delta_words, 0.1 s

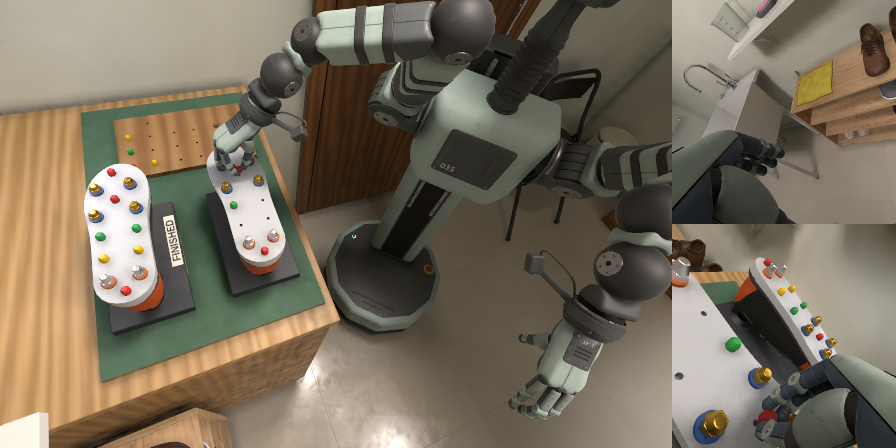R -116 537 447, 0 100 0, -88 0 -47, 7, tips 13 27 105, 21 47 106, 6 47 105, -8 35 50. L 350 488 76, 0 100 0, 38 0 92, 81, tips 13 10 103, 18 -89 104, 3 -89 105, -11 -90 102. Base. Camera 737, 13 84 52, 99 -15 0

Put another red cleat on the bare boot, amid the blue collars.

R left 1 down 2 cw 1 close 7t502509497i498494498m499498499r500500500 L right 0 tipaway 0 B500500500
